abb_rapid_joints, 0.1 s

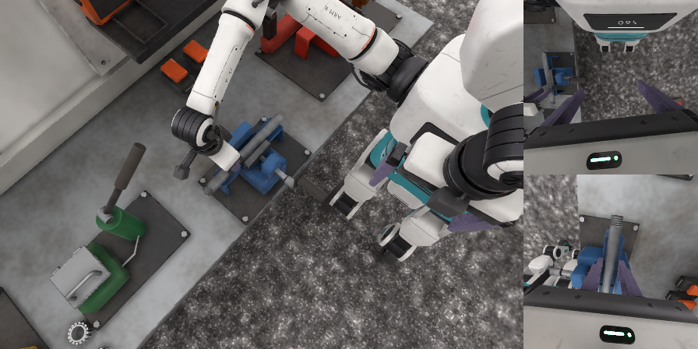R joints -30 132 14 95 -51 79 14, 401 -413 154, -19 0 -98, 0 -100 0, 36. L joints 153 2 -108 72 -21 100 -105, 307 -38 418, -8 -4 -100, -15 99 -2, 128. Torso joints 390. Camera 570 -111 944, -23 -25 -94, -67 74 -3
T_ROB_R: MoveAbsJ [-29.6,132.1,14.2,95.3,-50.8,78.6,13.9], vmax, fine, tool0;
T_ROB_R: g_MoveTo 36.3;
T_ROB_L: MoveAbsJ [153.0,2.0,-108.2,72.3,-21.2,99.6,-105.3], vmax, fine, tool0;
T_ROB_L: g_MoveTo 128.0;
Set_torso [390.3];

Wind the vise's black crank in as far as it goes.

T_ROB_R: MoveAbsJ [-25.4,133.8,15.3,92.2,-48.0,85.3,12.4], vmax, fine, tool0;
T_ROB_L: MoveAbsJ [149.9,1.6,-111.6,72.7,-16.4,95.7,-97.3], vmax, fine, tool0;
T_ROB_L: g_MoveTo 124.0;
